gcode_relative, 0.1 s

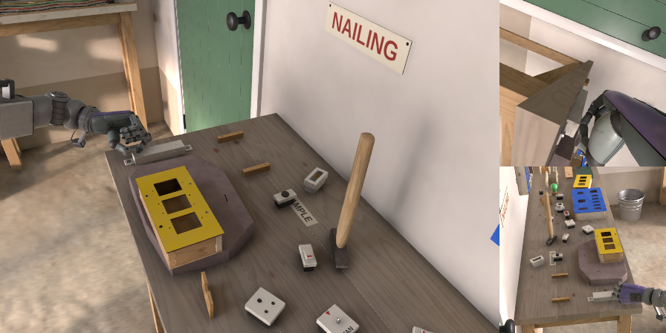R 680 250 30, 22 -93 -31, 98 21 7, 0, tips 18 42 102, 20 51 102, 7 34 78, -8 29 70, -17 31 62. Base. Camera 543 -547 601, 37 69 -62, 89 -45 3

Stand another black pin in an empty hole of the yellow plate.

G91 G1 X0.0 Y0.0 Z4.0
